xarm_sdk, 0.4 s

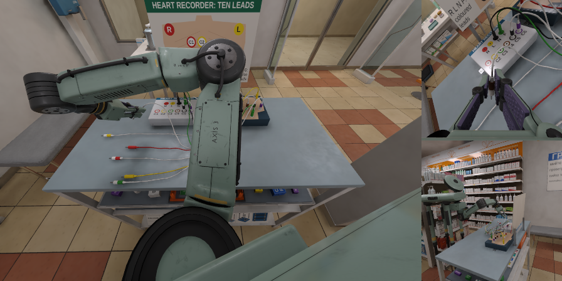R 734 80 1007, 55 -46 -69, -82 -43 -37, 11. Base. Camera 228 -27 1343, 60 -23 -76, -36 -93 0
arm.set_servo_cartesian([734.4, 79.9, 1006.6, -152.1, -38.4, -80.6])
arm.set_gripper_position(74)
base.move(0.0, 0.0, 0.0)

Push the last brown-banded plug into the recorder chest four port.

arm.set_servo_cartesian([745.6, 8.3, 1018.9, -149.0, -65.5, -72.4])
arm.set_gripper_position(0)
base.move(0.0, -0.1, 0.0)
